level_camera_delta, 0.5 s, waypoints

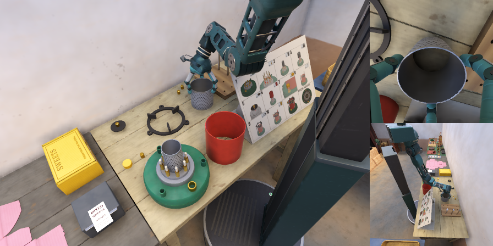R 25 606 807, 0 100 1, 90 -1 44, 103, tips 0 -60 153, 53 30 153, -51 29 153. Base. Camera 707, -6 72 69, 100 9 0

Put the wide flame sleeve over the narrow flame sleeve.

R490440470500500501485t500517499i477487498m522488498 B500500500
